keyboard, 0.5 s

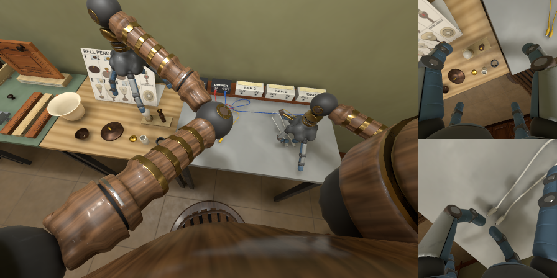R 405 747 387, 0 100 -1, 100 0 5, 17, tips 0 -18 162, 145 0 158, 0 19 162, -146 0 158. L -278 512 516, 0 100 0, 98 0 18, 195, tips 0 110 179, 110 0 179, 0 -110 179, -110 0 179. Base. Camera 799, 0 88 48, 100 0 0

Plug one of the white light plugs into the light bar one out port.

R> d35 f39 w29 k1 q7 x1 thumb 0 -2 2 index 2 0 -2 middle 0 3 3 ring -3 0 -3
